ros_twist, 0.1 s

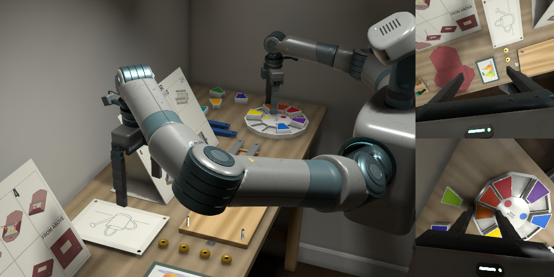R 634 -604 36, 0 0 -100, -62 78 0, 68. L 515 423 279, 0 0 -100, 0 -100 0, 128. Base. Camera -204 1402 1052, 43 -77 -47, -87 -49 2

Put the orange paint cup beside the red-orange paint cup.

right_twist: {linear: {x: 0.000, y: 0.000, z: 0.000}, angular: {x: 0.00, y: 0.00, z: 0.00}}
right_gripper: {position: 0.068}
left_twist: {linear: {x: 0.000, y: 0.000, z: 0.000}, angular: {x: 0.00, y: 0.00, z: 0.00}}
left_gripper: {position: 0.128}
cmd_vel: {linear: {x: 0.000, y: 0.000}, angular: {z: 0.00}}
